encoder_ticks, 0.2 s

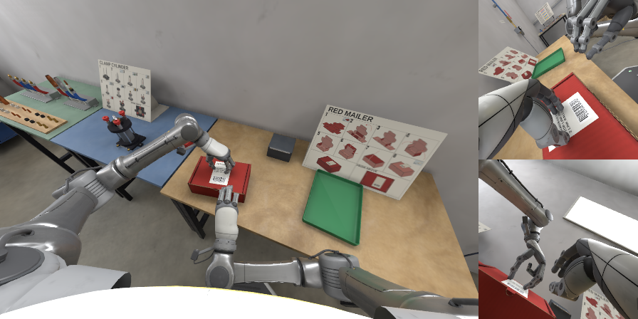R joints 21 10 -90 100 -83 -96 90, 405 78 146, 91 0 -41, 41 0 91, 17, tips 16 34 134, 26 68 135, 6 68 135, -11 43 71. L joints 36 42 -37 110 82 -77 -41, 550 133 95, 1 -1 -100, 11 99 -1, 42, tips 13 -18 135, 26 -76 135, 7 -77 135, -11 -44 71. Torso joints 777. Base. Head 6 50. Camera 131 9 671, 64 7 -77, 11 -99 0
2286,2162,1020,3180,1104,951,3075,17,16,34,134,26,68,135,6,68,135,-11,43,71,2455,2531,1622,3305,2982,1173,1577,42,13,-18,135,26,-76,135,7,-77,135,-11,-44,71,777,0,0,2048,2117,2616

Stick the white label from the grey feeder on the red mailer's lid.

2271,2208,1010,3251,1079,941,3050,18,16,34,134,26,67,135,6,68,135,-11,44,71,2428,2543,1623,3342,2979,1179,1591,14,16,-44,130,25,-68,133,6,-68,132,-11,-43,69,776,0,0,2048,2117,2616
